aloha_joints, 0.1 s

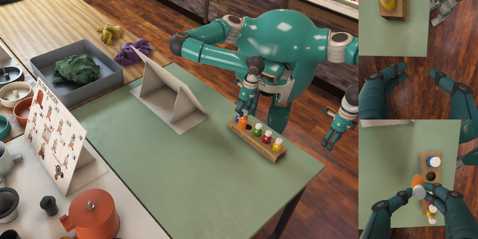R joints 109 56 -75 122 -81 87 122, 385 -85 166, 0 0 -100, -84 54 0, 18, tips 0 -18 145, 12 17 147, -12 17 146. L joints 100 82 -74 116 -80 86 -157, 445 263 166, 0 0 -100, -84 55 0, 44, tips 0 31 146, 12 -30 146, -12 -30 147. Torso joints 431. Base. Camera 1381 -53 1052, -68 -22 -70, -31 95 1
[1.753, 1.440, -1.283, 2.020, -1.402, 1.501, -2.741, 0.35, 0.000, 0.031, 0.146, 0.012, -0.030, 0.146, -0.012, -0.030, 0.147, 1.909, 0.985, -1.306, 2.130, -1.419, 1.518, 2.128, 0.14, 0.000, -0.018, 0.145, 0.012, 0.017, 0.147, -0.012, 0.017, 0.146, 0.431, 0.000, 0.000, 0.000]

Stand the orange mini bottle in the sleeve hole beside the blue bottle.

[1.753, 1.440, -1.283, 2.020, -1.402, 1.501, -2.741, 0.35, 0.000, 0.031, 0.146, 0.012, -0.030, 0.146, -0.012, -0.030, 0.147, 1.911, 0.979, -1.304, 2.143, -1.419, 1.515, 2.148, 0.02, 0.000, -0.005, 0.140, 0.012, 0.007, 0.143, -0.012, 0.008, 0.142, 0.431, 0.000, 0.000, 0.000]
